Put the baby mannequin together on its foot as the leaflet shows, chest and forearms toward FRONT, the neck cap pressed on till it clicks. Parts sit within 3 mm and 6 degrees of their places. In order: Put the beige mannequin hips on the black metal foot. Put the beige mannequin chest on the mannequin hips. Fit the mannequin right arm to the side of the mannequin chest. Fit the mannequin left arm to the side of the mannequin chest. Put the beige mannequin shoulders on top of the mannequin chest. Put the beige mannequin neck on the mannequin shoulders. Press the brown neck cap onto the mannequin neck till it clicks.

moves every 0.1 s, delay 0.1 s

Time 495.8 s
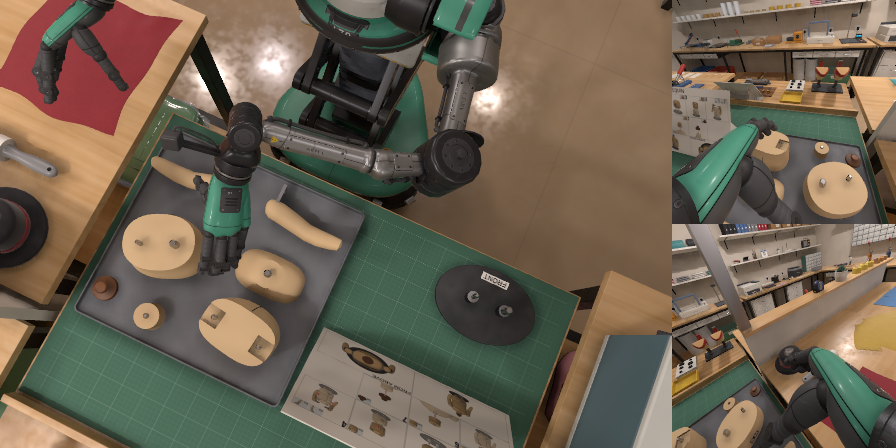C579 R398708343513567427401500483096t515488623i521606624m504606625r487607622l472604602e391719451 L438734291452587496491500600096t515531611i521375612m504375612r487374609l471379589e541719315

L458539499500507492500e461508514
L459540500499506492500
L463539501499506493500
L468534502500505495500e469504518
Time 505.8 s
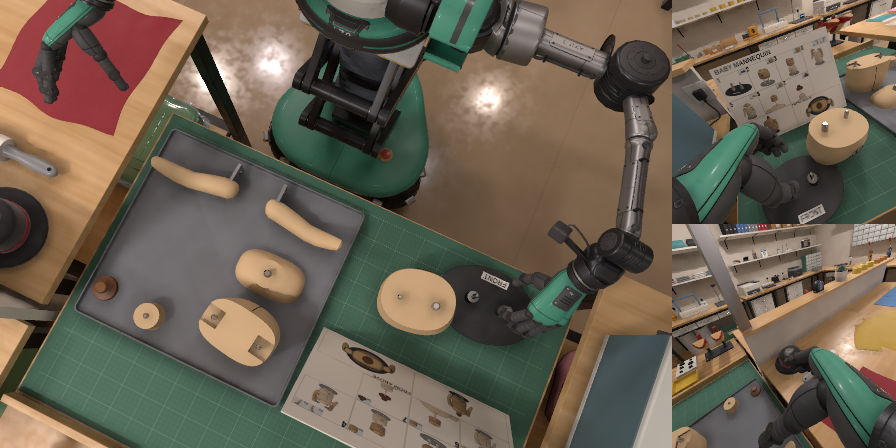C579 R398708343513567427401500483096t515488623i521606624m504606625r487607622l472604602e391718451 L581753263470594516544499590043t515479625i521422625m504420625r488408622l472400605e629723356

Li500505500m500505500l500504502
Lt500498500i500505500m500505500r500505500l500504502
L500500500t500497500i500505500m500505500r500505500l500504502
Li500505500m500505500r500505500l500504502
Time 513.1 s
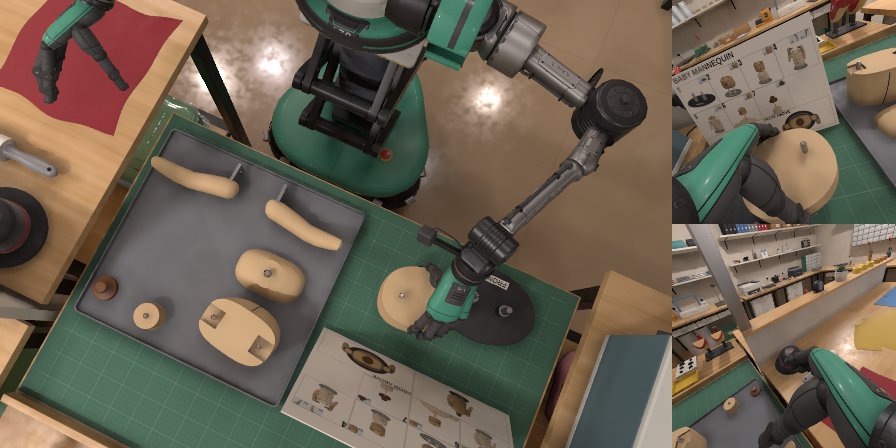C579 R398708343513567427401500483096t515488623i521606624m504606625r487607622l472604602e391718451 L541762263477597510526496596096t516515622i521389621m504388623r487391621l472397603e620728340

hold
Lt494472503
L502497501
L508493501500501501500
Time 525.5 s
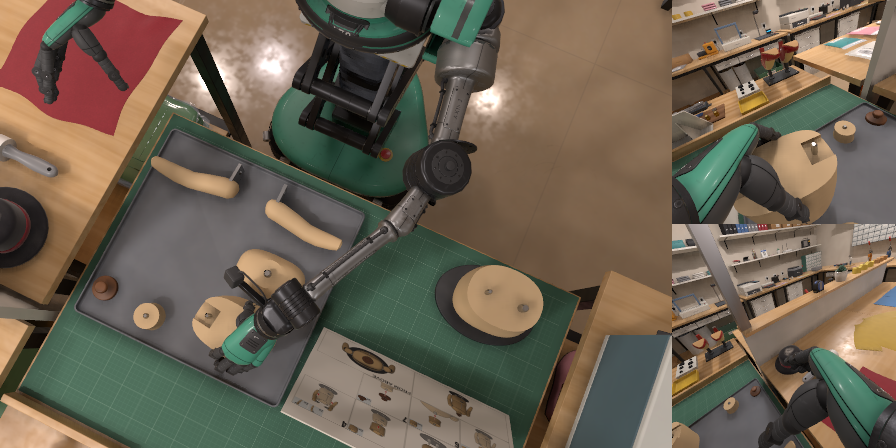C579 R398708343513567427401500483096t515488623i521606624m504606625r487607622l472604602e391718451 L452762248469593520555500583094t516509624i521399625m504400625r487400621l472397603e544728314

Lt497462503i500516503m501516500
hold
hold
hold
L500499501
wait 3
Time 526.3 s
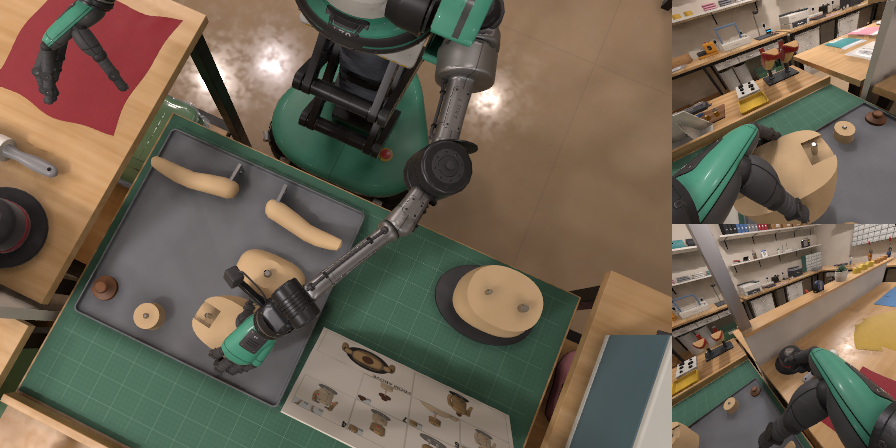C579 R398708343513567427401500483096t515488623i521606624m504606625r487607622l472604602e391718451 L452761248469593520555500583095t516509624i521399625m504400625r487400621l472397603e544728314

L510491503
L521483506501499501500
L535474509501498501500
L543469512501498501500t496462503i500515503l500501500
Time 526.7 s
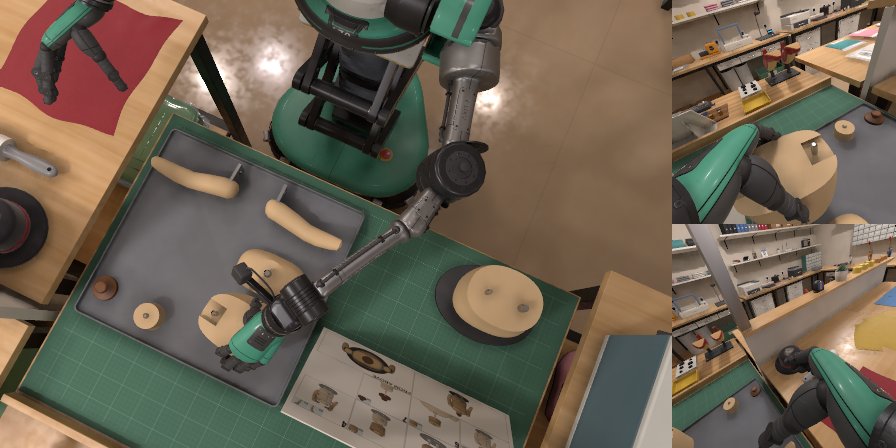C579 R398708342513567427401500483096t515488623i521606624m504606625r487607622l472604602e391718451 L459756250468593520554500584095t516509624i521399625m504400625r488400621l472397603e554727312

L549466513501498501500
L550467513501498500500r501508501l500499499e550490503
L551469512502498500500t498463503l500496498e548490507
L552470511502498500500e544492509
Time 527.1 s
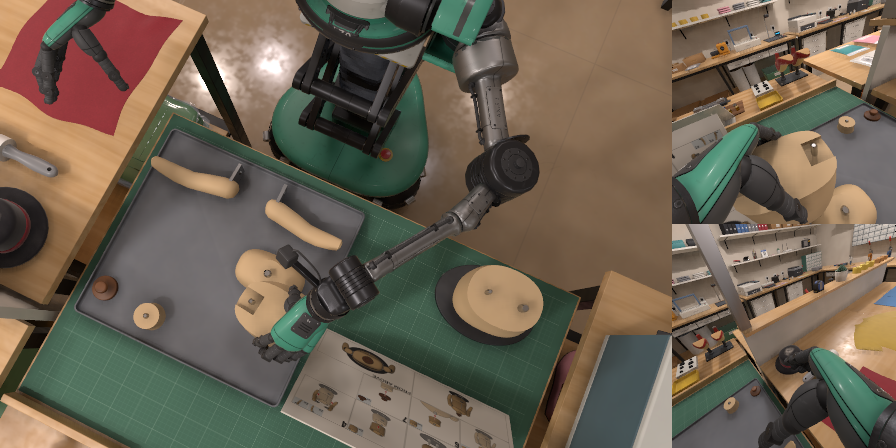C579 R398708343513567427401500483096t515488623i521606624m504606625r487607622l472604602e391718451 L476745254467592519552501586095t513509624i521398625m504400625r488399621l472397602e571725312

L553472511t500463503i499515503l500499499e543494512
L554474511501498500500l500503502
L555476510
L556478509501498500500t501463503l500499500
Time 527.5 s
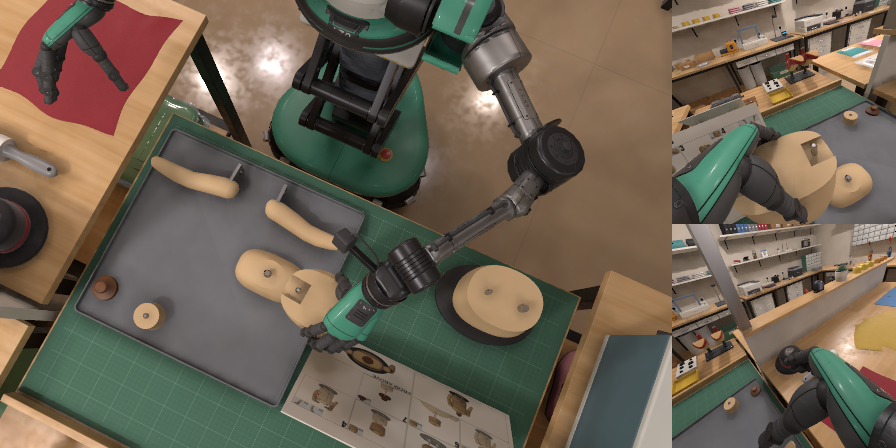C579 R398708343513567427401500483096t515488623i521606624m504606625r487607622l472604602e391718451 L500734259465592519549500587095t514509624i521398625m504400625r488399621l472395602e592722319

L558481508l500501501
L558484508501499500500
L559486507501499500500
L559489506500499499500
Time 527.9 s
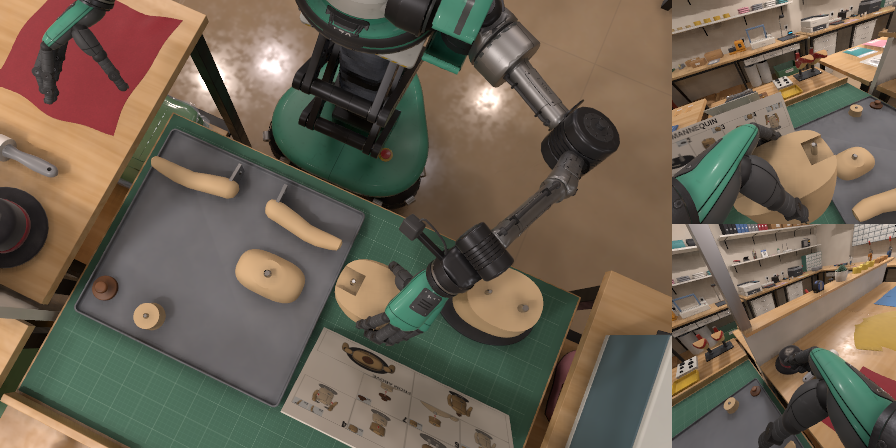C579 R398708343513567427401500483096t515488623i521606624m504606625r487607622l472604602e391718451 L524727262465592519547500588095t515509624i520398625m504400625r488399621l472396602e607722327

L560492505500499499500
L560495504500499499500
L560498502
L559501501500499499500
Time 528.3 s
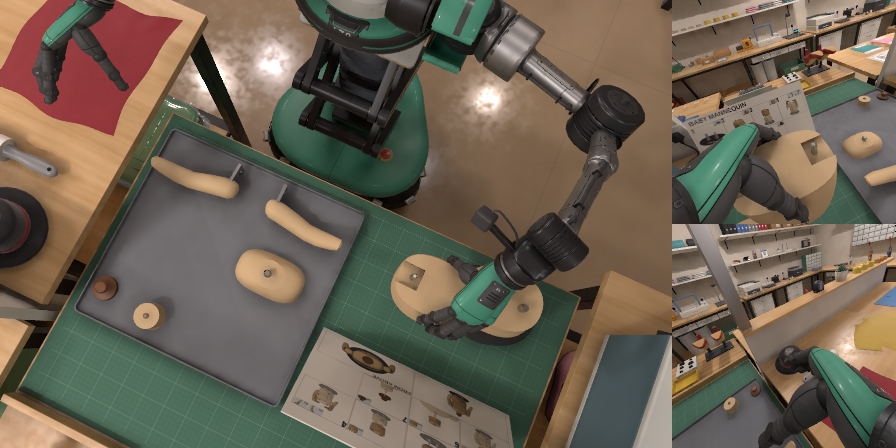C579 R398708343513567427401500483096t515488623i521606624m504606625r487607622l472604602e391718451 L545725263465592518545500589095t515509624i520398625m504400625r488399621l472396602e615723335

L559504500500499499500
L557506499499499499500
L549507498499500499500
L539507498
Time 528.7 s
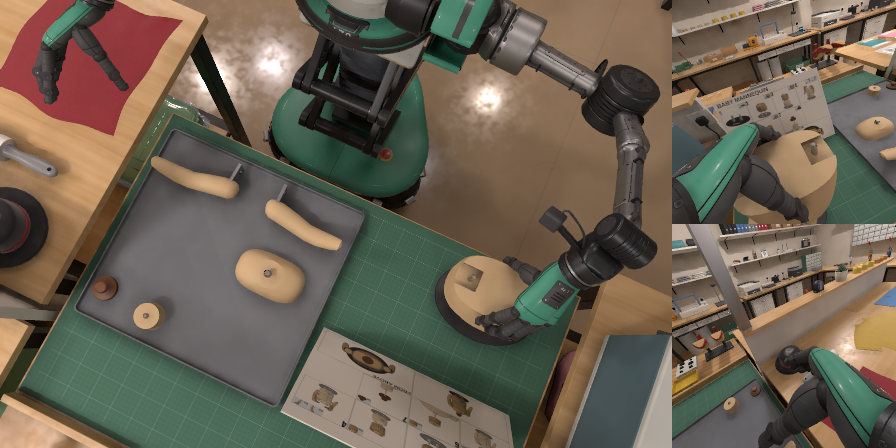C579 R398708343513567427401500483096t515488623i521606624m504606625r487607622l472604602e391718451 L571728263466592517544500590095t515509624i520398625m504400625r488399621l472396602e624723346

L527505498500500499500
L517504499
L508501500
L503500500500500499500
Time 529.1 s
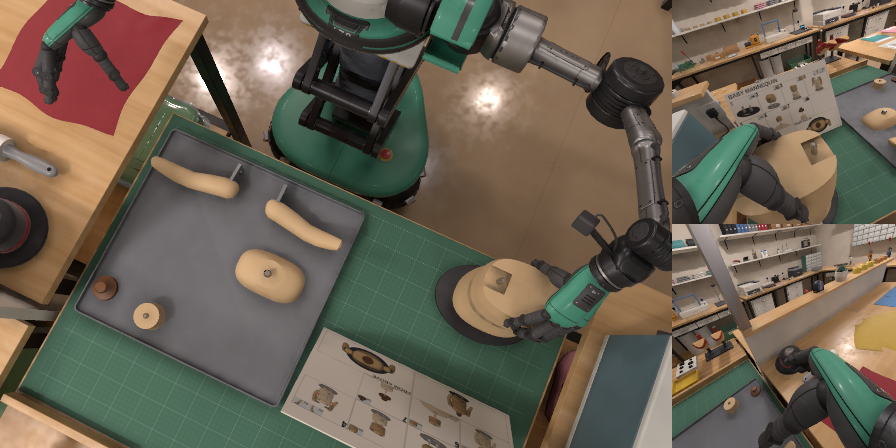C579 R398708343513567427401500483096t515488623i521606624m504606625r487607622l472604602e391718451 L579730262466593517544500590095t515509624i520398625m504400625r488399621l472396602e625723348

Lt499464503i500514503m501517500r501509502
hold
hold
hold
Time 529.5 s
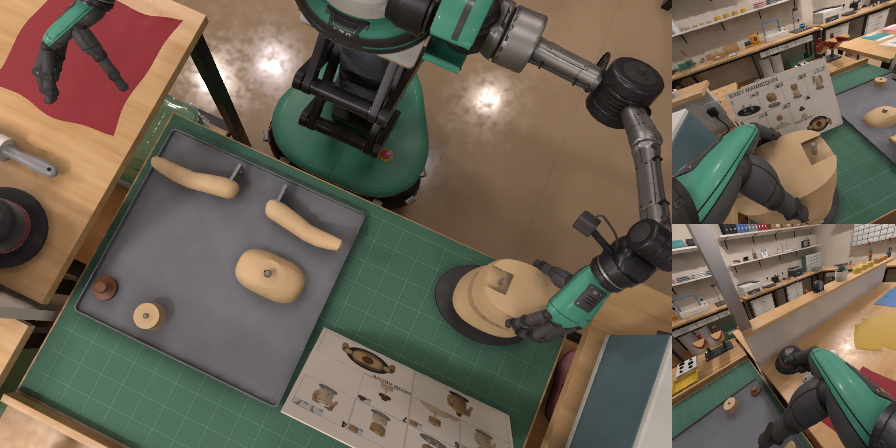C579 R398708343513567427401500483096t515488623i521606624m504606625r487607622l472604602e391718451 L579731262467593517544500590095t515509624i521398625m504400625r488399622l472396602e625723348

L499499501499499500500r500508501
L498501501499499499500
L498503501
L499505500
L500506500
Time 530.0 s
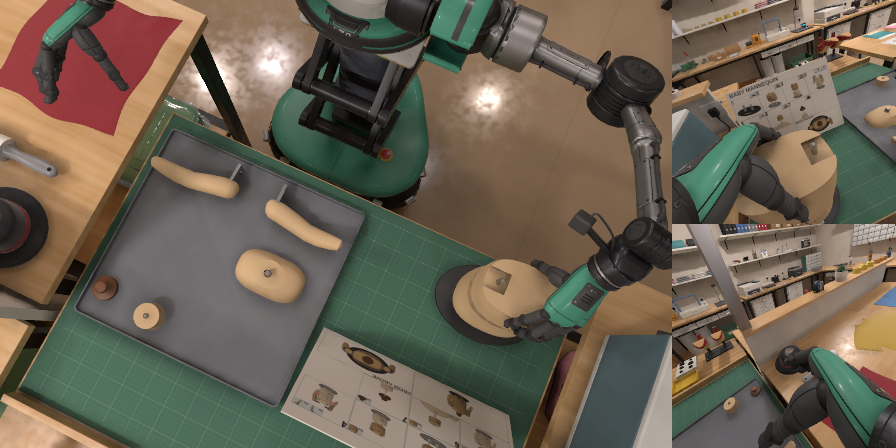C579 R398708343513567427401500483096t515488623i521606624m504606625r487607622l472604602e391718451 L579732262468593516544500590095t515509624i521398625m504400625r488399622l472396602e626723349

L501506500
L501508501
L500509501
L500510501
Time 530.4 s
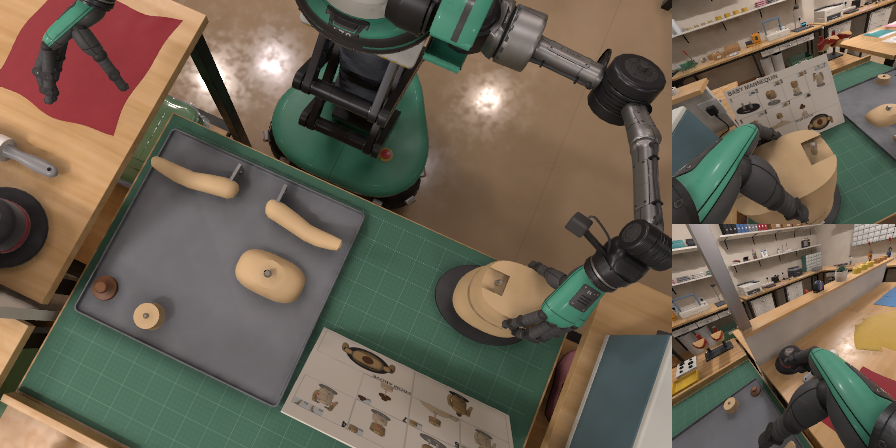C579 R398708343513567427401500483096t515488623i521606624m504606625r487607622l472604602e391718451 L579735262468593516544500590095t515509624i521398625m504400625r488399622l472396602e626723351

L500509500
L500506500
hold
L500499501
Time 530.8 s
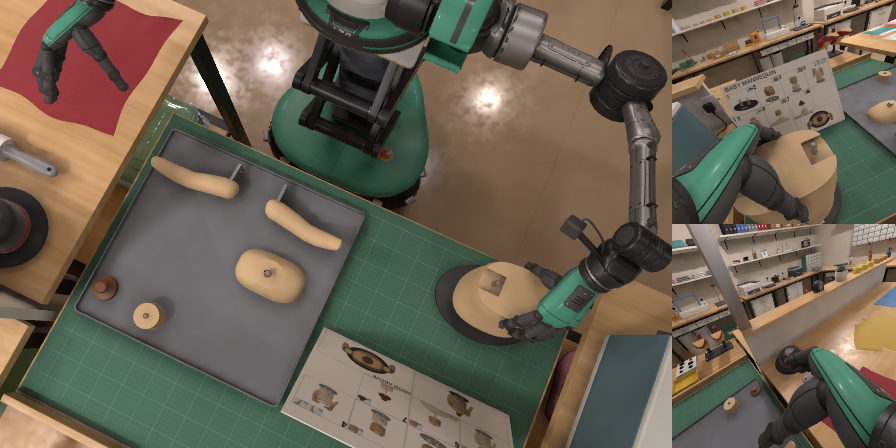C579 R398708343513567427401500483096t515488623i521606624m504606625r487607622l472604602e391718451 L579739262468593516544500590095t515509624i521398625m504400625r488399622l472396602e627723352

hold
L500500501t498473503i500510502m500513500r501506501
L500499500t499491502i500503501m500505500r500502500
Lt500501500i500499500m500499500r500499500l500499500
Lt500501499m500499500r500499500l500498499
Lt500501499i500499500m500498500r500498500
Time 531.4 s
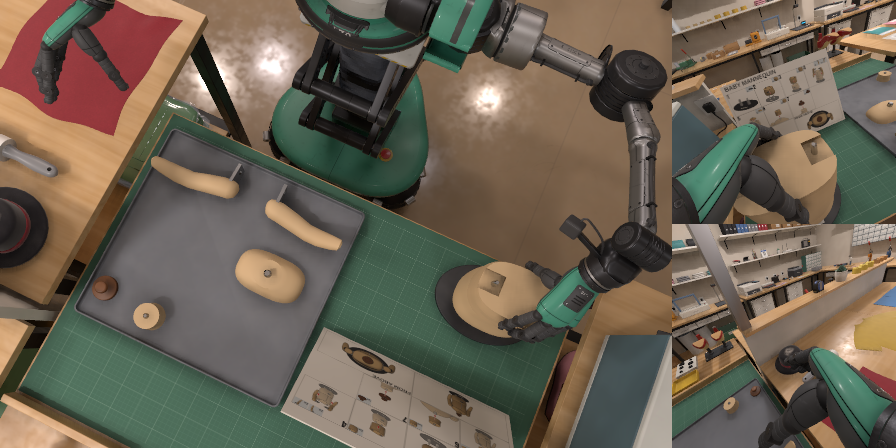C579 R398708343513567427401500483096t515488623i521606624m504606625r487607622l472604602e391718451 L579739262468593516544500590096t515512623i521394624m504398625r488398622l472395602e627723352

Lt500501499m500498500r500497500l500498499
Lt500506496i500495497m500492498r500492498l500494496
Lt498509495i500493495m500489495r500489495l500493495
Lt500507497i500492495l500496497
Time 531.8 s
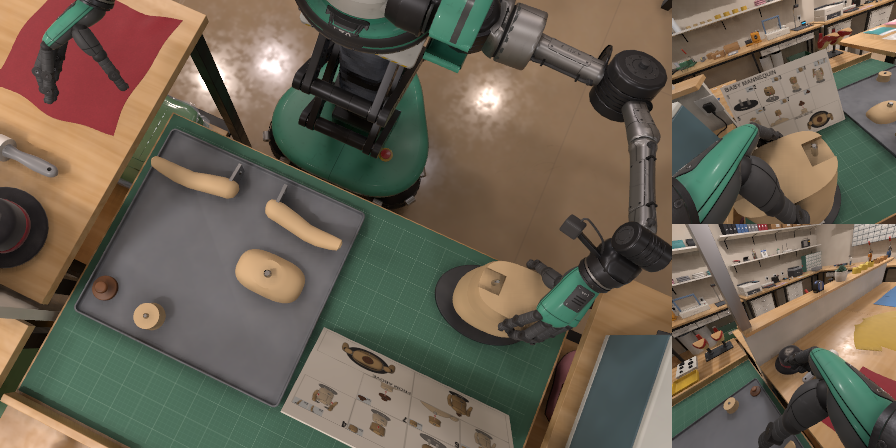C579 R398708343513567427401500483096t515488623i521606624m504606625r487607622l472604602e391718451 L579738262468593516544500590096t515515621i521393624m504393624r488392621l472391599e627723352

Lt500503499i500493495
Li500497498m500498499
Lm500499500
Li500501501
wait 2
L502489500
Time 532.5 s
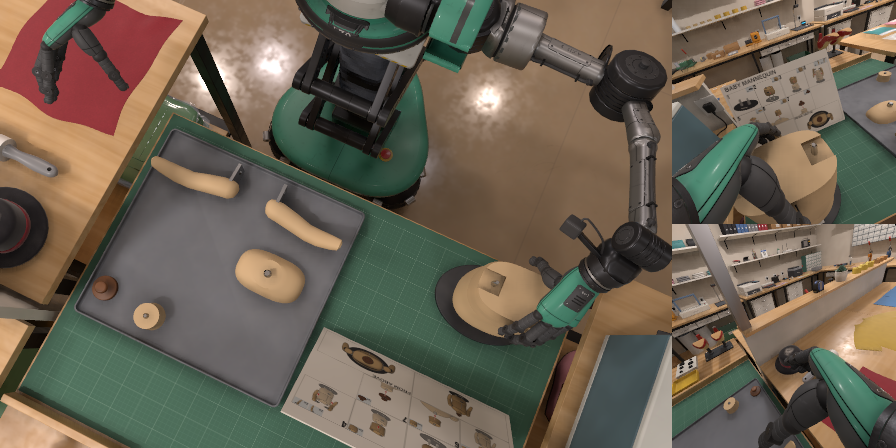C579 R398708343513567427401500483096t515488623i521606624m504606625r487607622l472604602e391718451 L579738262468593516544500590096t515520619i521386619m504386621r488386617l472389597e627723352

L503478499
L502471499
L500474500
L500483500
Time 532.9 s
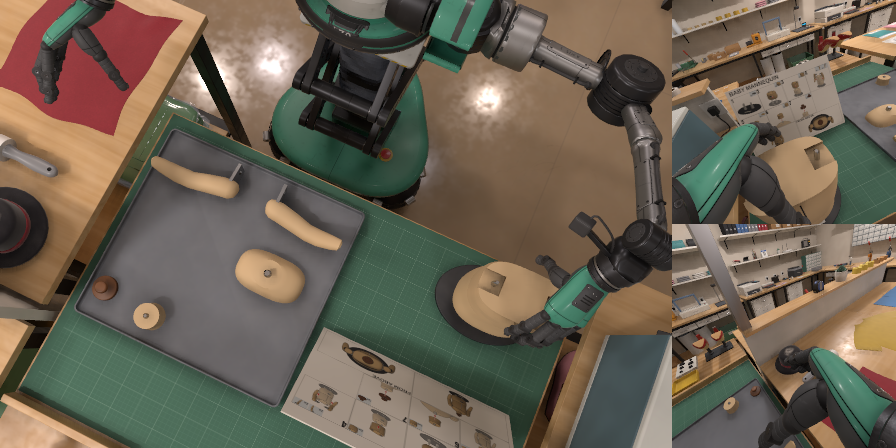C579 R398708343513567427401500483096t515488623i521606624m504606625r487607622l472604602e391718451 L580730262468593516544500590096t515520619i521386619m504386621r488386617l472389597e625723348

L500493500
hold
hold
hold
hold
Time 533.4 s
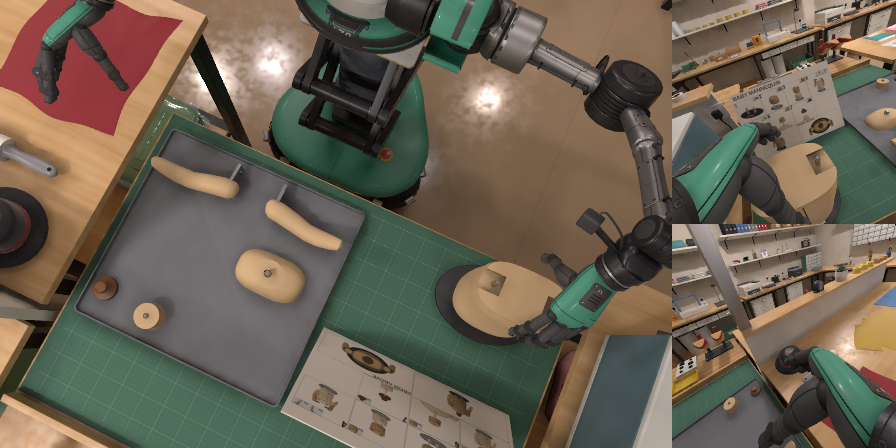C579 R398708343513567427401500483096t515488623i521606624m504606625r487607622l472604602e391718451 L580727262468593516544500590096t515520619i521386619m504386621r488386617l472389597e624723347

hold
L500500499
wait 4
Lt500499501i501502502m500501501r500508502l500501501
Lt500496503i502505504m501504503r500535501l501520509
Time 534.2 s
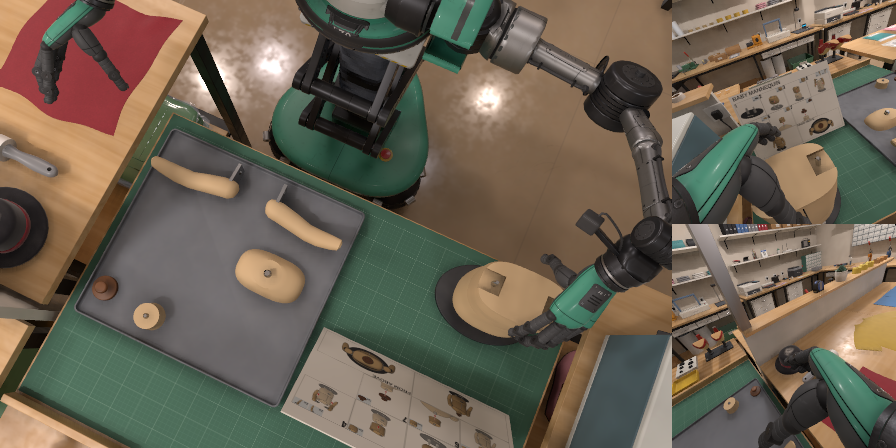C579 R398708343513567427401500483096t515488623i521606624m504606625r487607622l472604602e391718451 L580727261468593516544500590096t515520619i521386620m504386621r488386617l472389597e624723347

Lt500492504i503508504m502506504r501566479l505555503
Li502507503m502507503r502563454l507569475
Lt500496502r503537454l505549455
Lr502510472l503519463
